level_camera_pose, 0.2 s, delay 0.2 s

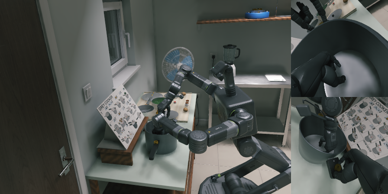R 80 778 1484, 0 100 1, -87 0 -50, 14, tips 15 27 124, 15 67 126, 7 43 73, -10 40 65, -21 39 59. L 41 889 1356, 0 99 -15, 8 -15 -99, 19, tips 15 -23 125, 15 -70 126, 6 -43 75, -10 -40 66, -22 -39 60. Base. Camera 911, -3 38 92, 100 7 0
R520694621500600501413500450014t500500500i500500500m500500500r500500500l500500500 L510722589500599485508485401019t500500500i500500500m500500500r500500500l500500500 B500500500

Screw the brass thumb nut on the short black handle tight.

R520695621500600500415500447000t502522493i503477492m500500497r500500498l500500497 L510727588501598481508481402025i499488502r500500501l500499500
